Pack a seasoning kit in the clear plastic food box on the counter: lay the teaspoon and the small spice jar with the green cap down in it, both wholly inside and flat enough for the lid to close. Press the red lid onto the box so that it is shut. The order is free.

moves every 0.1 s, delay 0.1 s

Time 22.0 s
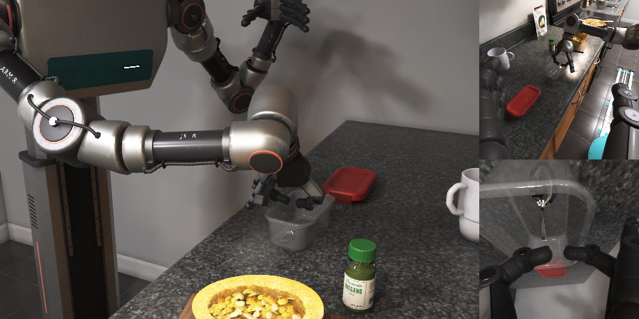C519 R527601472522586547412497547015t500482629i523588641m500515629r477592637e432562455 L524523575504530405400505497126t500576645i523426647m500426647r477426647e500585650

Rm500505501r500510493
Ri500511491m500504501
R500499500i500512490m500503501r500502498
R500490500i500510492m500502501r500501499e502498500
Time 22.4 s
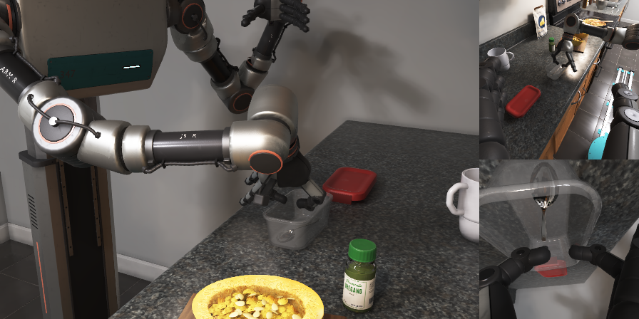C519 R527601472522586547412496547020t500481629i523598633m500519630r477602630e432562455 L524523575504530405400505497126t500576645i523426647m500426647r477426647e500585650

R500481500499499501500i500504496r500501499e504494500
R500475501494500503500m500499500r500503497
R501475501489500505500i500501499m500498500
R501478502486500506500
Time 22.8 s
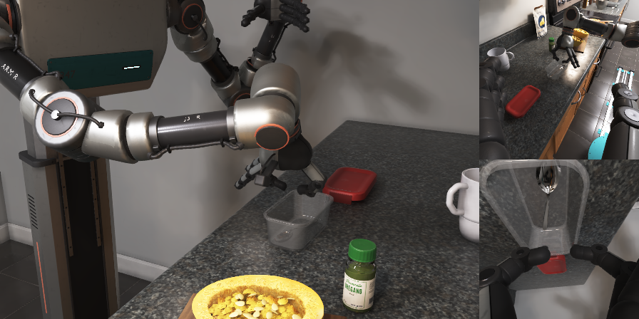C519 R527592472518590539412497547020t500481629i523602630m500519631r477600631e435557454 L524523575504530405400505497126t500576645i523426647m500426647r477426647e500585650

R501480503484500507500
R501481502484500508500m500499500
R501482501484500508500
R501483501484501507500
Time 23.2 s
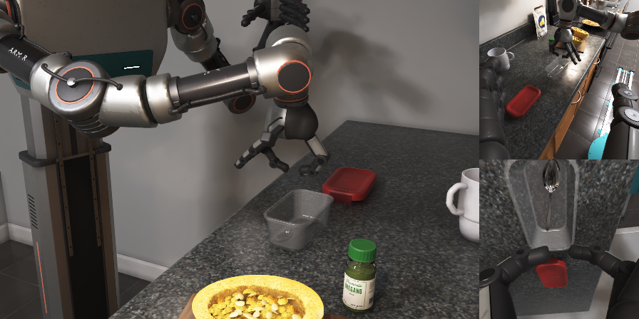C519 R527584473507598517412498548019t500481629i523603629m500518631r477600631e442545456 L524523575504529405400505497126t500576645i523426647m500426647r477426647e500585650

R501484502486501506500e513472508
R500487502488500506500e511471507
R500489501490500505500e510474507
R501492500492500504500e508481508
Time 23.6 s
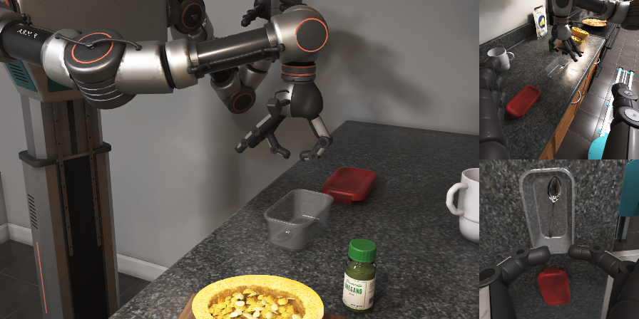C519 R527578473498600498413500549019t500481629i523603629m500518631r477600631e447534459 L524524575504529405400505497126t500576645i523426647m500426647r477426647e500585650

R501494500494500503500e506486507
R500496500e503492503
R500498500499500500500
R500500500
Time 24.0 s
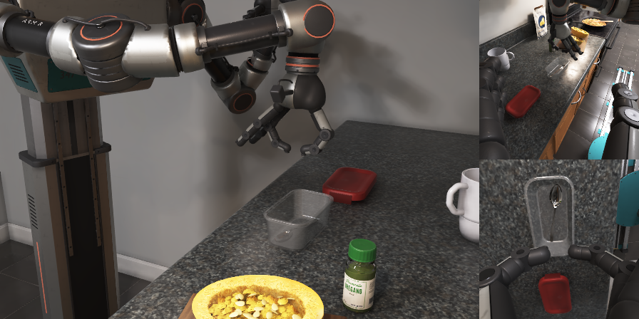C519 R527576473496600492413500549019t500481629i523603629m500518631r477600631e448530461 L524523575504529405400505497126t500576645i523426647m500426647r477426647e500585650

hold
hold
hold
R493500492 L501504491t500494500i500506500m500506500r500506500
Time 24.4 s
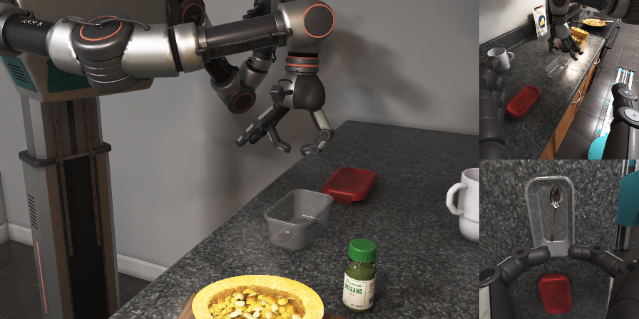C519 R527576473496600492413500549019t500481629i523603629m500518631r477600631e448530461 L524523575504530405400505497126t500576645i523426647m500426647r477426647e500585650

R485500483e487499477 L503507479501500500500t500489500i500511500m500511500r500511500
R477500473 L504511467502500500500t500488500i500512500m500512500r500512500
R472500465 L506514459502500501500t500490500i500511500m500511500r500511500
R468501461e469501461 L507516454502500501500t500493500i500511500m500511500r500511500
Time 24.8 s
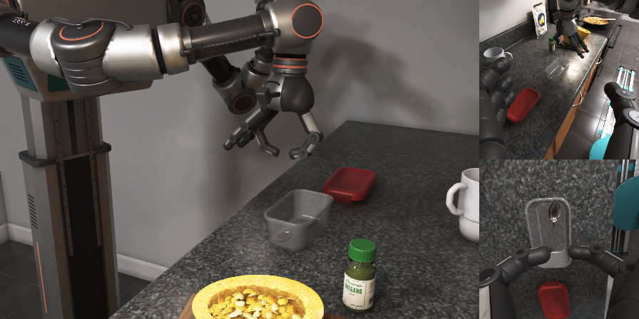C519 R518576462496600492413501549019t500481629i523603629m500518631r477600631e439531448 L526528562504531405400505497106t500563645i523439647m500439647r477439647e503584648

R466500460e466497461 L507518452502499500500t500494500i500511500m500511500r500511500
R465500460e464493463 L507518451502499500500t500494500i500511500m500511500r500511500
R464500459e465494467 L508518451502499501500t500493500i500511500m500511500r500511500
R465500459 L508518451502499501500t500492499i500504500m500504500r500504500
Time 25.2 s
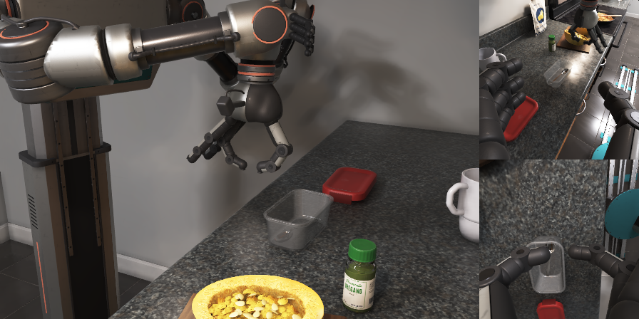C519 R502576445496600492413501549019t500481629i523603629m500518631r477600631e423529432 L529536541504535406400504497086t500557646i523453647m500453647r477453647e512581644

R466500459 L508518450502500501500t500491499i500505500m500505500r500505500
R468500462 L508518450502500500500t500490500
R470500465 L508518450502499500500t500499500i500502500m500502500r500502500
R474500470 L508518450502499501500t500491500i500507500m500507500r500507500
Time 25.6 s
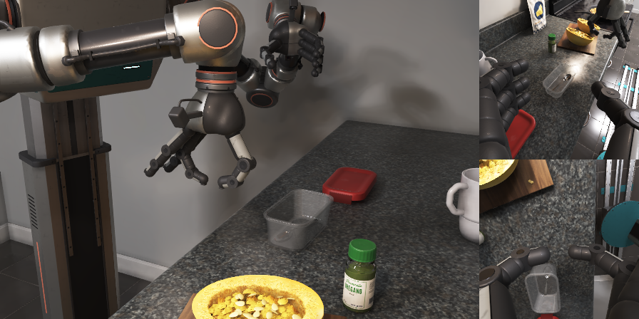C519 R488576428496600492413501549019t500481629i523603629m500518631r477600631e408529423 L531544519504538407400503497074t500548645i523457647m500457647r477457647e525576635

R478500474 L508518450502500501500t500498500i500501500m500501500r500501500
R483500480 L508518450502500500500t500496500e515509453
R488500485 L508518450502499500500e509512450
R494500492 L508518450503499501500e506510451
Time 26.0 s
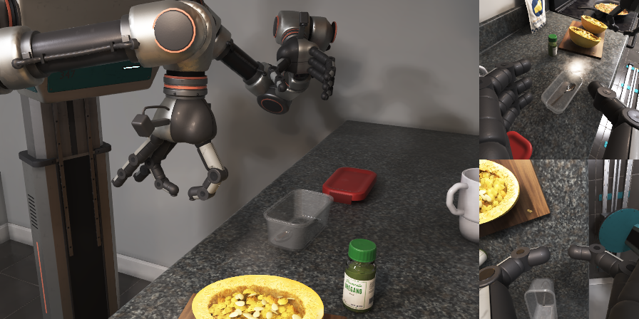C519 R480576419496600492413500549019t500481629i523603629m500518631r477600631e399529419 L534552497504541409400503497068t500545645i523459647m500459647r477459647e531579616

R498500498 L507518450e503508452
L507518450502500501500e501508453
L508518450502499501500e499506453
L508518450502499500500e497504455
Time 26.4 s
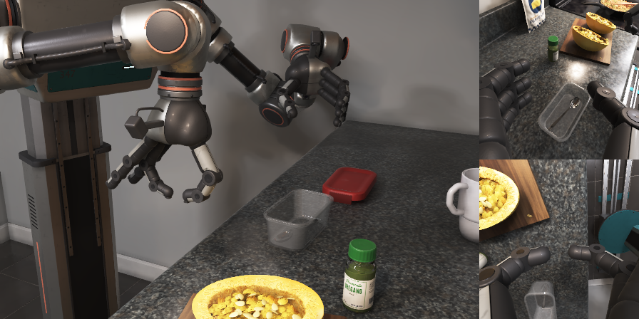C519 R479576419496600492413500549019t500481629i523603629m500518631r477600631e399529419 L537560475504544410400501496068t500544645i523458647m500458647r477458647e532582595

L507518450502500500500e496501456
L507518450502500501500e495499456
L508518451503499501500e495497457
L507517453e494496460
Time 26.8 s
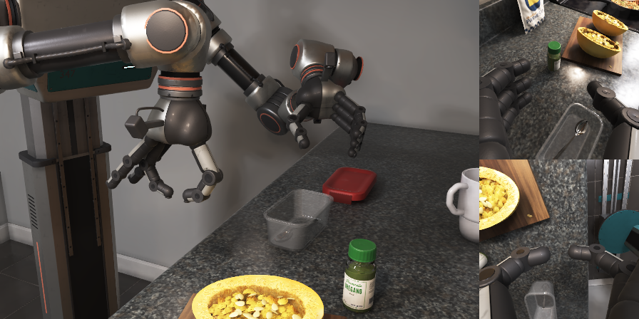C519 R479576419496600492413500549019t500481629i523603629m500518631r477600631e399529419 L540568454503547412400500496068t500544645i523458647m500458647r477458647e529582577

L506515457502499500500e493494463
R500500500 L505513463
L504511469501499500500
L504509476
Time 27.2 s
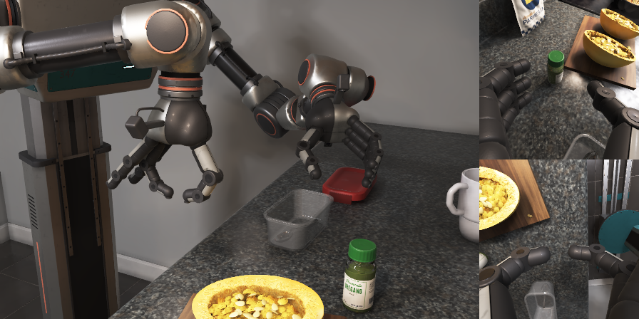C519 R479576419496600492413500549019t500481629i523603629m500518631r477600631e399529419 L542574437504549413400500496068t500544645i523458647m500458647r477458647e527579563

L503507482501500500500
R500500500 L502504490
hold
hold
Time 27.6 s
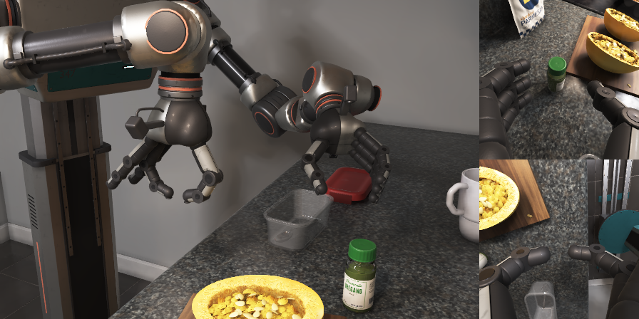C519 R479576419496600492413500549019t500481629i523603629m500518631r477600631e399529419 L543576432504550414400500496068t500544645i523458647m500458647r477458647e526577558

hold
L501506494t500498500i500501500m500501500r500501500
L502513487t500496500i500502500m500502500r500502500
L503519481t500499500
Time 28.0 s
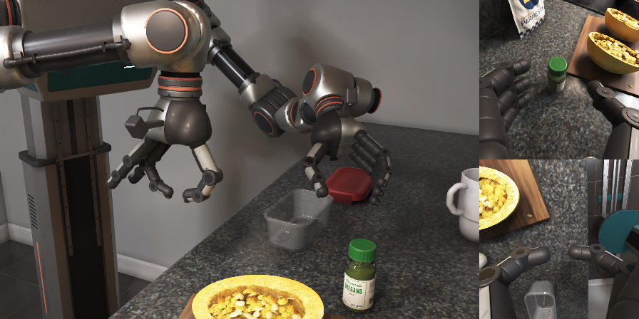C519 R479576419496600492413500549019t500481629i523603629m500518631r477600631e399529419 L544578430504550413400500496066t500543645i523459647m500459647r477459647e525577557

L503522478t500495500i500505500m500505500r500505500
L503522478t500498500i500501500m500501500r500501500
L502519479t500490498i500505499m500505499r500505499
L502515481t500496500i500504500m500504500r500504500
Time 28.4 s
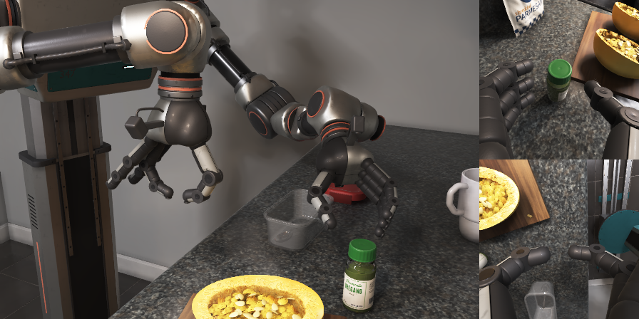C519 R479576419496600492413500549019t500481629i523603629m500518631r477600631e399529419 L545587420503550414400500496059t500539645i523462647m500462647r477462647e521575549

L502512483t500495500i500503500m500503500r500503500
L501509486t500488498i500508499m500508499r500508499
L500507490t500498500i500501500m500501500r500501500
L500503495t500501500i500501500m500501500r500501500
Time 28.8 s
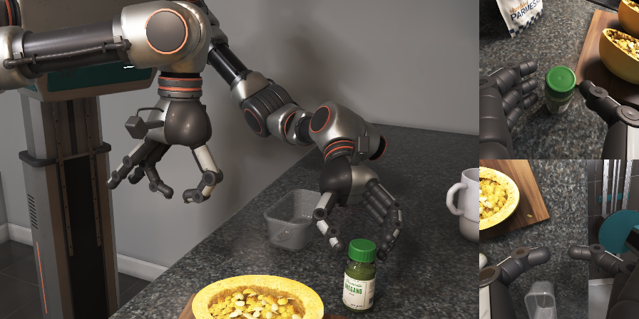C519 R479576419496600492413500549019t500481629i523603629m500518631r477600631e399529419 L545592414504550414400500496044t500530644i523468646m500468646r477468646e519573543

hold
hold
hold
Lt500497500i500502500m500502500r500502500
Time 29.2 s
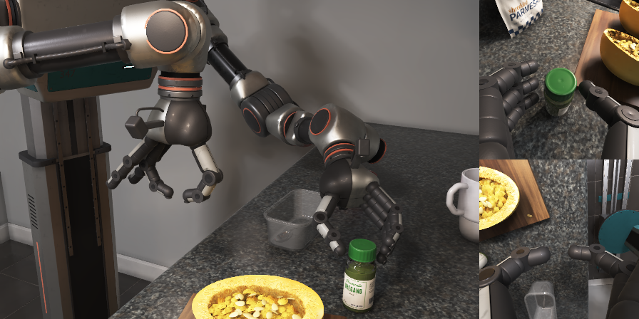C519 R479576419496600492413500549019t500481629i523603629m500518631r477600631e399529419 L545592414504550413400500496049t500534645i523467646m500467646r477467646e519573543

Lt500495500i500505500m500505500r500505500
hold
Lt500495500i500505500m500505500r500505500
Lt500495500i500505500m500505500r500505500
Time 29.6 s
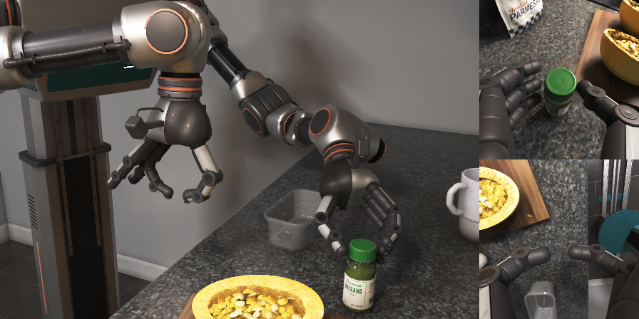C519 R479576419496600492413500549019t500481629i523603629m500518631r477600631e399529419 L545592414504550414400500496040t500529645i523472646m500472646r477472646e519573543

Lt500495500i500505500m500505500r500505500
Lt500501500i500505500m500505500r500505500
Lt500501500i500505500m500499500r500505500
Li500505500m500499500r500505500
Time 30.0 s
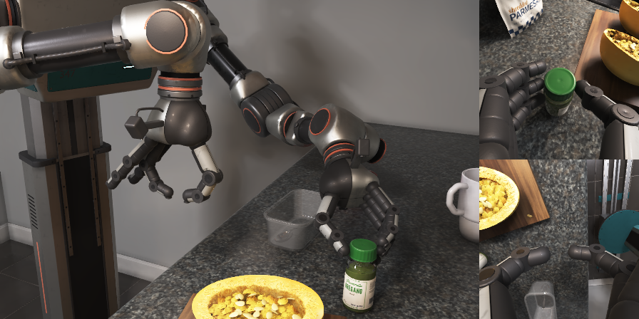C519 R479576419496600492413500549019t500481629i523603629m500518631r477600631e399529419 L545592414504550413400500496036t500529645i523478646m500475647r477477647e519573543

Li500504500r500499500
Li500504500r500499500
Li500504500
Li500504500
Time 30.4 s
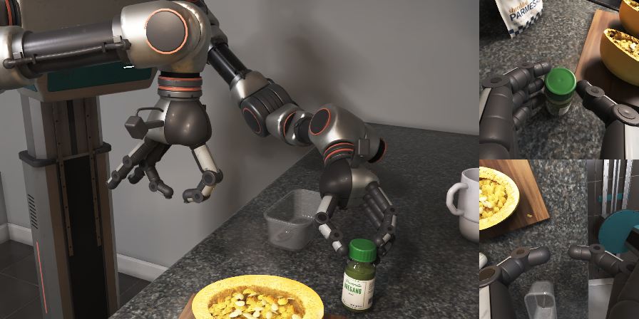C519 R479576419496600492413500549019t500481629i523603629m500518631r477600631e399529419 L545592414504550413400500496038t500529645i523482646m500474647r477477647e519573543

Li500505500
Li500505500
Li500505500
Li500505500
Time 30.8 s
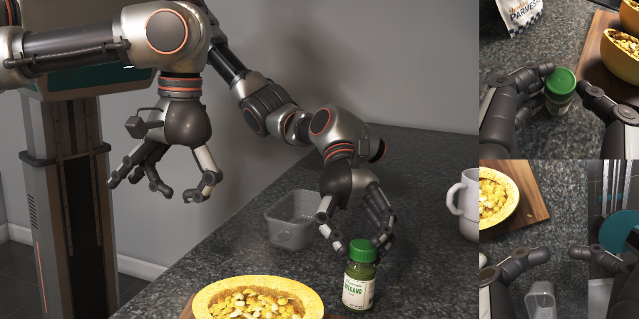C519 R479576419496600492413500549019t500481629i523603629m500518631r477600631e399529419 L545592414504550414400500496038t500529645i523488646m500474647r477477647e519573543

Li500505500
Li500505500
Li500505500
Lt500494499i500501499m500503499r500503499
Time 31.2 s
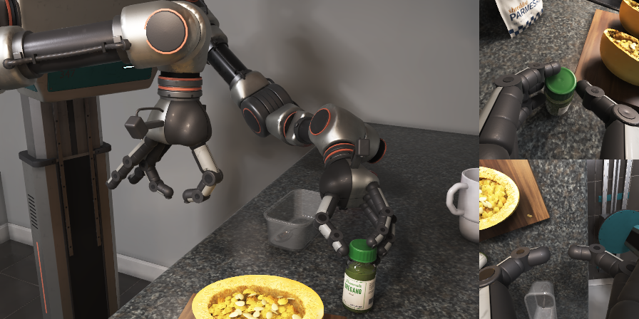C519 R479576419496600492413500549019t500481629i523603629m500518631r477600631e399529419 L545592414504550414400500496038t500529645i523494647m500474647r477477647e519573543

Lt500489497i500503498m500506499r500506499
Lt500484495i500504497m500509498r500508498
Lt500486496r500508498
Lt500487496i500504498m500511497r500509497
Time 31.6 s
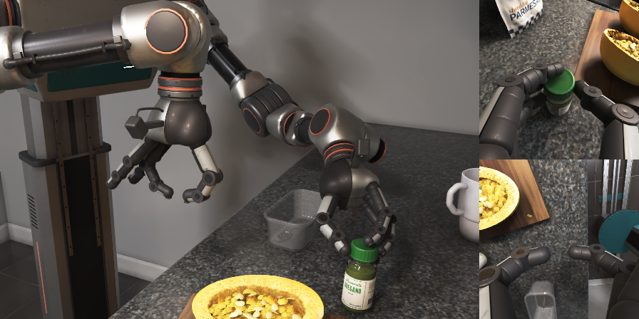C519 R479576419496600492413500549019t500481629i523603629m500518631r477600631e399529419 L545592414504550413400500496033t500525644i523498644m500474647r477478647e519573543

Lm500512497r500510497
Li500502500
Lr500509498
hold
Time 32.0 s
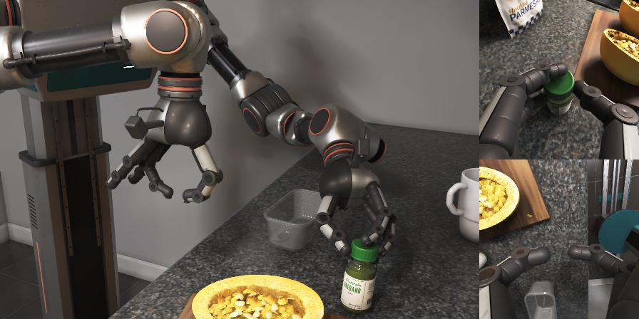C519 R479576419496600492413500549019t500481629i523603629m500518631r477600631e399529419 L545592414504550413400500496033t500525644i523500643m500474647r477479646e519573543

L500499499
L500493498500500501500e499499497
L500486498e501496496
L498481503503502499500e506493500
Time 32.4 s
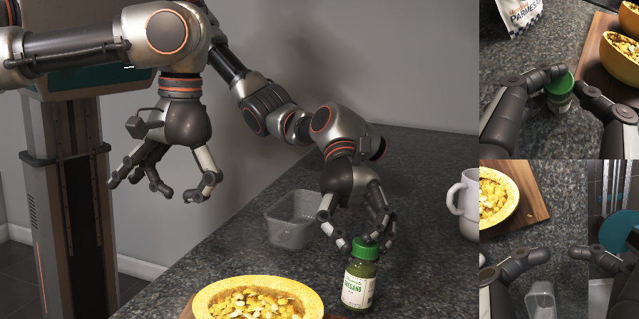C519 R479576419496600492413500549019t500481629i523603629m500518631r477600631e399529419 L545589413503550414400500496033t500525644i523500644m500474647r477479646e519572542

L496480510507503498500
L493483516511505497500
L492485520514507497500
L492488523516509496500
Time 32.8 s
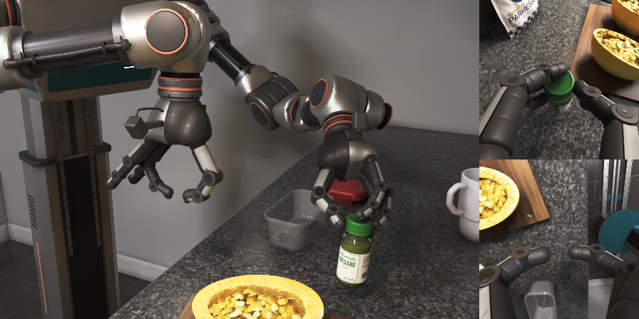C519 R479576419496600492413500549019t500481629i523603629m500518631r477600631e399529419 L542582419500562422400504503033t500525644i523500644m500474647r477480646e524567543

L492488524516509496500
L490487524516509496500
L490487524517509496500
L490488523517509496500
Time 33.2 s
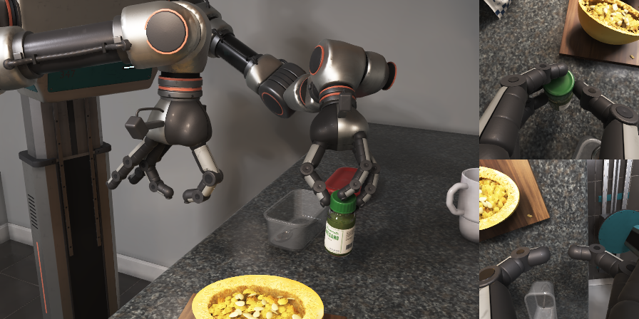C519 R479576419496600492413500549019t500481629i523603629m500518631r477600631e399529419 L539577430496579439402509517033t500525644i523500644m500474647r477480646e530559544

L490489523517509496500
L490489523517509496500e504481492
L490490523517509496500
L490493523517509496500
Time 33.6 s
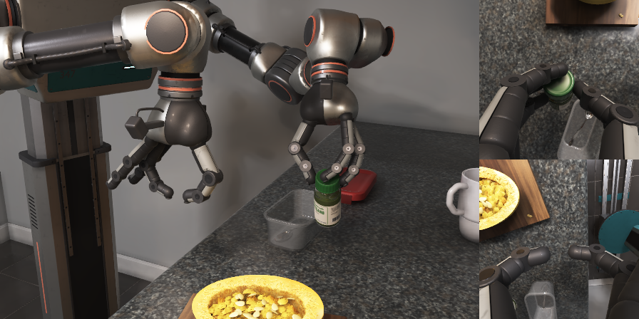C519 R479576419496600492413500549019t500481629i523603629m500518631r477600631e399529419 L535573441496592460406510532033t500525644i523500643m500474647r477480646e533551541

L490496523517509496500i500501500m500514497
L490500523517509496500
L490503522517508496500e503481495
L490505521516508497500e504481497
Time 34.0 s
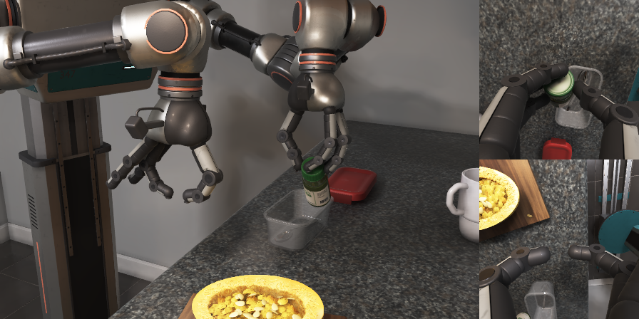C519 R479576419496600492413500549019t500481629i523603629m500518631r477600631e399529419 L530573451499599484411507545033t500525644i523501643m500474648r477483646e534544539

L492505519514507497500e503483497
L493505516512506497500e502485497
L494504514511505498500e501486496
L495504511508504499500t500487496m500514495r500504499e502488498
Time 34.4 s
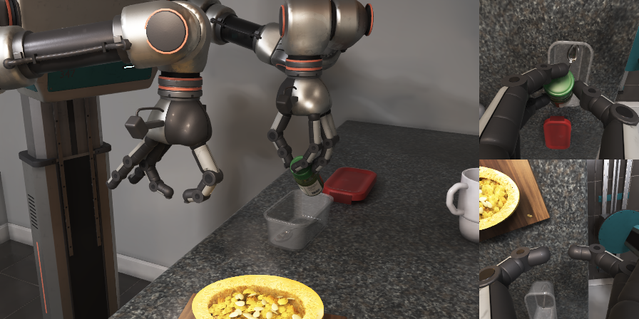C519 R479576419496600492413500549019t500481629i523603629m500518631r477600631e399529419 L527576459503600502416502554033t500525644i523501643m500474648r477483646e535537538

L496502508506503499500
hold
L499500501501501500500
hold
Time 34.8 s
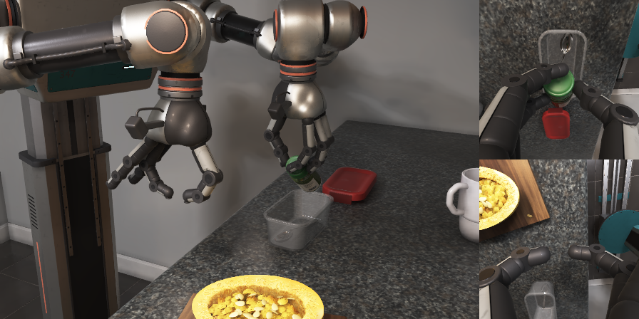C519 R479576419496600492413500549019t500481629i523603629m500518631r477600631e399529419 L527576461505600507418500557033t500525644i523501643m500474647r477483646e535536538

hold
L500509500e501499500
L500519500e503499504
L501526501e503500503
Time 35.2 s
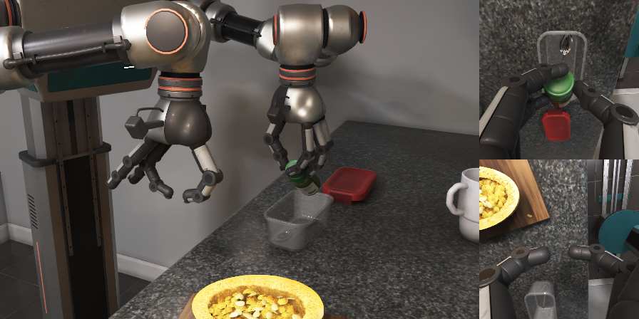C519 R479576419496600492413500549019t500481629i523603629m500518631r477600631e399529419 L526581461505600507418500557033t500525644i523501643m500474647r477483646e536536538

L502528501e502503504
L502525502
L501520502
L501516503
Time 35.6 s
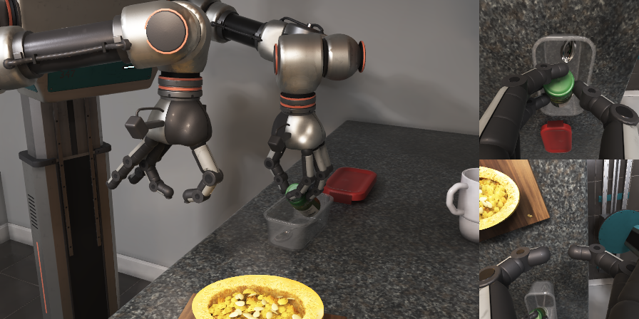C519 R479576419496600492413500549019t500481629i523603629m500518631r477600631e399529419 L527591462504600507418500557033t500525644i523501643m500474647r477483646e536538540

L501514503
L501512503
L502510502
L501506501
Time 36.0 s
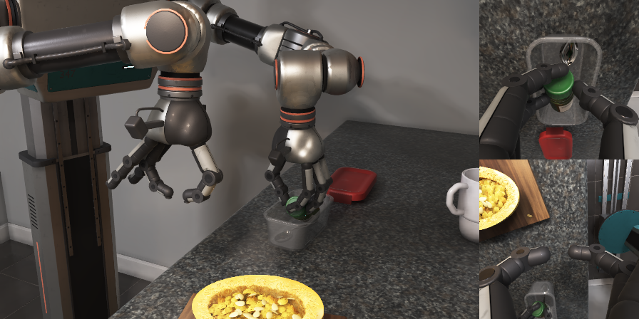C519 R479576419496600492413500549019t500481629i523603629m500518631r477600631e399529419 L528597463505600507418500557032t500524644i523501643m500474647r477483646e536541541

Lt500488497m500515495
L500501500500500500500
hold
Lt500491498m500511497r500502500
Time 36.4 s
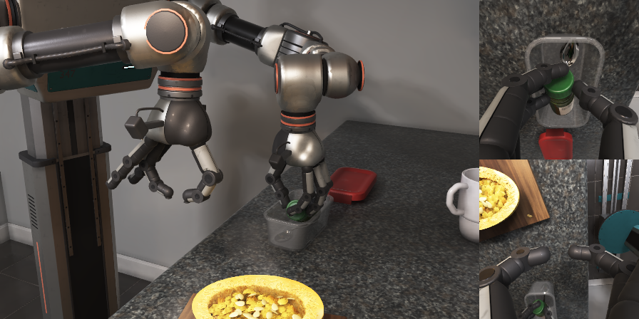C519 R479576419496600492413500549019t500481629i523603629m500518631r477600631e399529419 L528597463505600508418500557032t500524644i523501643m500474647r477483646e536541541

Lt500497499m500504499r500501500
Lt500501500i500499500m500499500r500499500
Li500498500m500499500
Lt500502500i500497500m500498500r500498500
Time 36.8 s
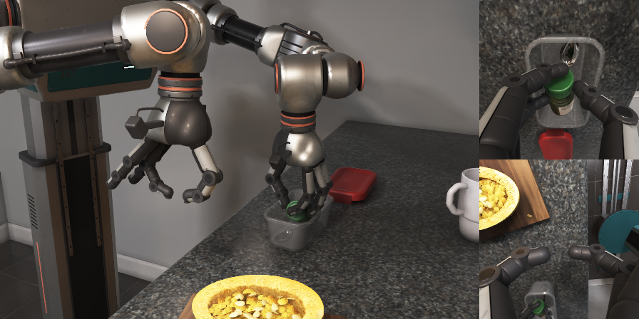C519 R479576419496600492413500549019t500481629i523603629m500518631r477600631e399529419 L528597463505600507418500557035t500526645i523501643m500473647r477482646e536541541

Lt500502500i500497500m500497500r500497500
Lt500506500i500492501m500494500r500493500
Lt500507500i500482502m500491499r500491500
Lt500505500i500482502
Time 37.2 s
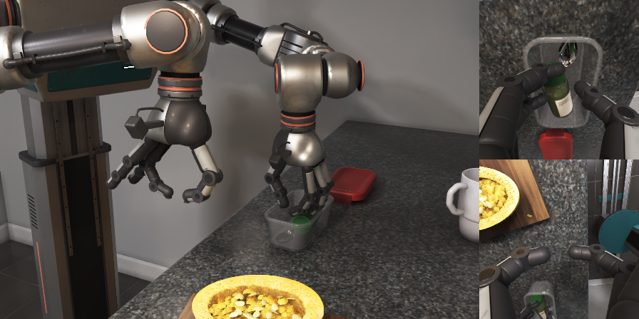C519 R479576419496600492413500549019t500481629i523603629m500518631r477600631e399529419 L528597463505600507418500557043t500530645i523492644m500469647r477476646e536541541

Lt500501500i500481502r500495501
Li500486502m500496500
Li500490501
hold
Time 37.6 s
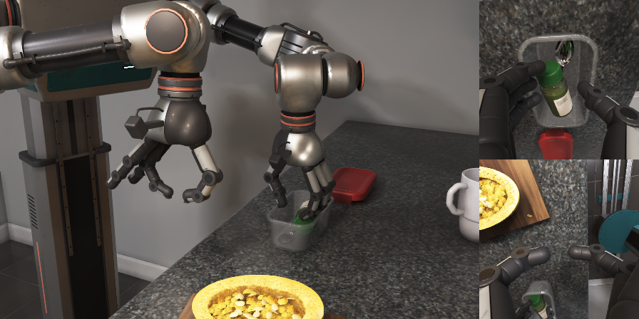C519 R479576419496600492413500549019t500481629i523603629m500518631r477600631e399529419 L528597463505600507418500557048t500532645i523474647m500466646r477471647e536541541

L500499500
L500498500t500503500i500495500m500495500r500496500
L500493500t500509500i500490500m500490500r500491500
L500487500t500513500i500487500m500489500r500487500
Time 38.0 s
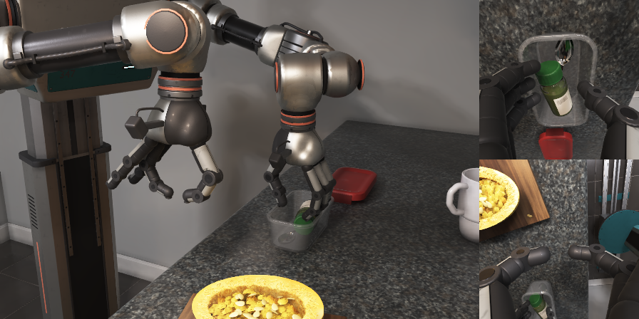C519 R479576419496600492413500549019t500481629i523603629m500518631r477600631e399529419 L528596463505600507418500557055t500534645i523467647m500461646r477467647e536540541

L501479500497499502500m500493500
L501473501494498504500m500499500
L501472502491498506500m500502500
L501474502488497507500m500503500
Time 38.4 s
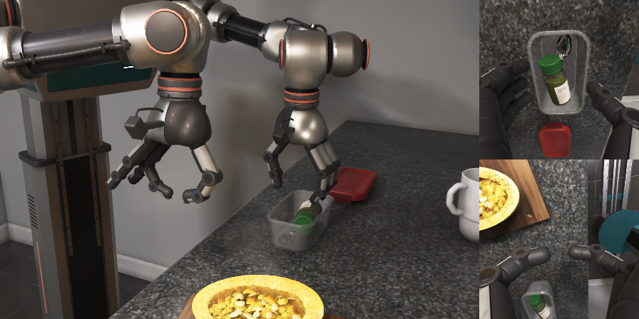C519 R479576419496600492413500549019t500481629i523603629m500518631r477600631e399529419 L528585463499600499417500555071t500544645i523457647m500455646r477458647e540537545

L501476501487497508500
L501478501488497508500
L500481501490497506500
L500484501491498505500
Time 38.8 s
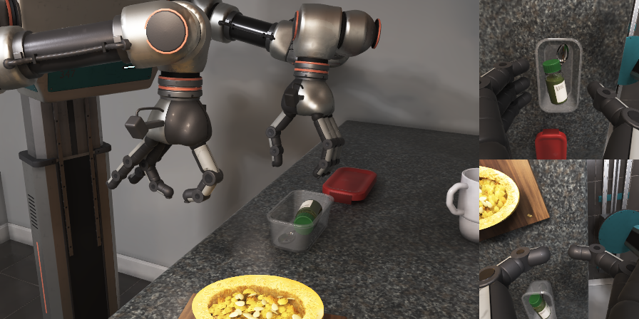C519 R479576419496600492413500549019t500481629i523603629m500518631r477600631e399529419 L528576463489598481414500551070t500544645i523457647m500457646r477458647e545538554

L500488501493499505500
L500491500495499504500
L501495500
hold
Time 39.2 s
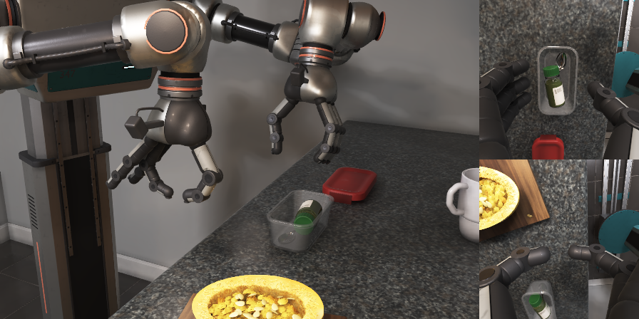C519 R479576419496600492413500549019t500481629i523603629m500518631r477600631e399529419 L528571463484595473413500550070t500544645i523457647m500457646r477458647e547539558

hold
Lr500499500
Lt500505501i500491501m500495501r500491501
Lt500513503i500474499m500485502r500474499
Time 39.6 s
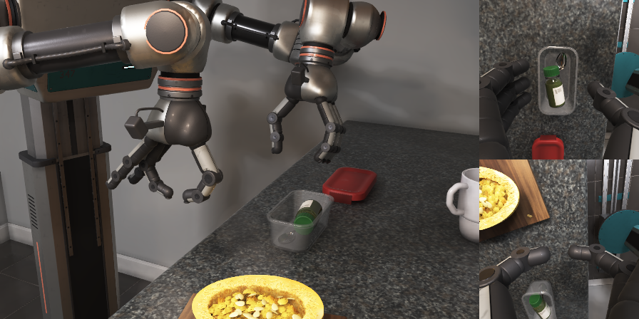C519 R479576419496600492413500549019t500481629i523603629m500518631r477600631e399529419 L528571463484595474413500550071t500545645i523455647m500456647r477455647e547539558

Lt500522502i500453490m500476501r500457493
Lt500525500i500459488m500475499r500457487
Lt500517499i500469486r500469486
Lt500510498i500483489r500483489
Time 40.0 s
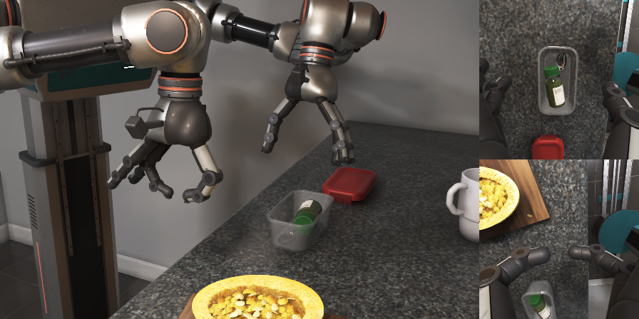C519 R479576419496600492413500549019t500481629i523603629m500518631r477600631e399529419 L528571463484595474413500550123t500570647i523407637m500429647r477408637e547539558

Lt500507498i500490493r500490492
Lt500504498
L501500501t500499499m500502500
L504501508499499500500t500499500m500502501
